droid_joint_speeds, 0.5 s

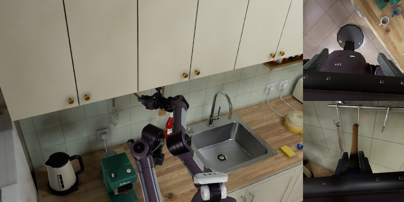R joints 146 -7 102 92 58 -16 12, 569 -573 499, 92 -30 -26, -30 -95 5, 23. L joints 164 7 -118 71 45 115 -77, 306 -37 556, 0 0 -100, 0 -100 0, 110. Torso joints 754. Camera 51 702 1489, 27 -76 -59, -94 -35 2

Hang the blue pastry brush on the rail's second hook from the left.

[-0.10, -0.03, 0.18, 0.29, -0.25, -0.63, -0.12, 1.00, 0.00, 0.00, 0.00, 0.00, 0.00, 0.00, 0.00, 0.00, 0.000]
